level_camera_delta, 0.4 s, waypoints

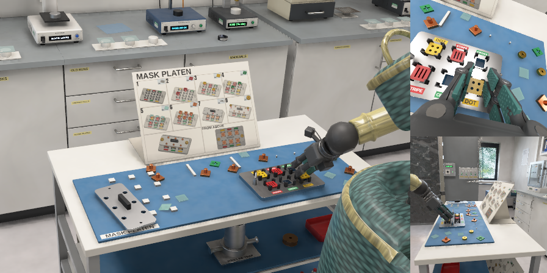R 355 897 1560, -28 76 58, 90 1 43, 29. Camera 963, 3 46 89, 100 -6 0

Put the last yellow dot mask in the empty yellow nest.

R500506500500499501510
